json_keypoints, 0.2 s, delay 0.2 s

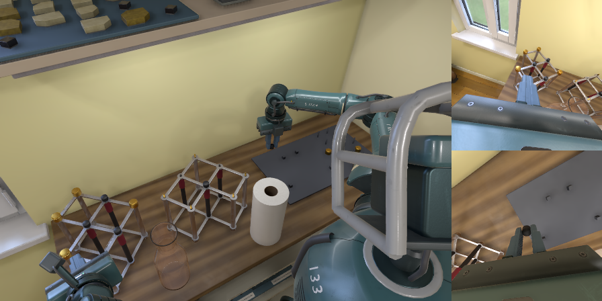R 428 -496 133, 0 0 -100, -69 -72 0, 18. L 538 205 318, 82 -30 -49, -34 -94 1, 0. Base. Camera 123 308 906, 38 -62 -69, -85 -52 -1
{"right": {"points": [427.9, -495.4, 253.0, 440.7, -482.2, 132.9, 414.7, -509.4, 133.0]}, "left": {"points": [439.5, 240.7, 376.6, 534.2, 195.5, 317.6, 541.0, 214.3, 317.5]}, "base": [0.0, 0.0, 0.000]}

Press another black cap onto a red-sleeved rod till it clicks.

{"right": {"points": [475.1, -409.6, 288.2, 482.0, -402.2, 168.2, 467.9, -417.0, 168.2]}, "left": {"points": [439.3, 240.8, 376.4, 534.0, 195.5, 317.4, 540.8, 214.3, 317.2]}}
